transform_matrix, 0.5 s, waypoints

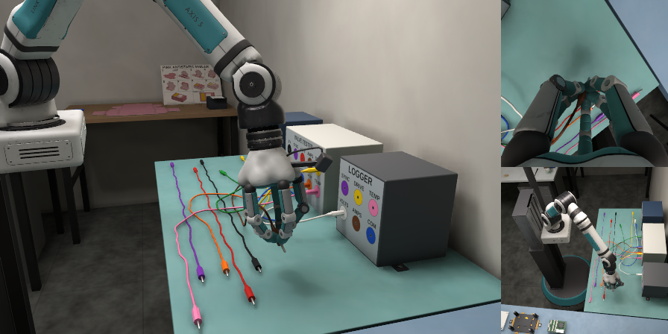R 471 -445 86, 5 -23 -97, -97 23 -10, 7, tips 0 -12 143, 13 -5 144, 6 7 142, -6 12 143, -12 -7 144. Base. Camera 217 -1003 393, 33 90 -29, 94 -35 -1
matrix: -0.244 -0.968 0.051 0.471 -0.947 0.227 -0.228 -0.445 0.209 -0.104 -0.972 0.086; gripper: 0.007; thumb: 0.000 -0.012 0.143; index: 0.013 -0.005 0.144; middle: 0.006 0.007 0.142; ring: -0.006 0.012 0.143; little: -0.012 -0.007 0.144
base: 0.000 0.000 0.000

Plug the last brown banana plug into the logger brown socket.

matrix: 0.167 -0.919 0.357 0.512 -0.859 -0.313 -0.405 -0.420 0.484 -0.240 -0.842 0.131; gripper: 0.000; thumb: 0.000 -0.001 0.136; index: -0.007 0.002 0.129; middle: -0.005 -0.005 0.131; ring: 0.002 -0.004 0.132; little: 0.008 0.005 0.129
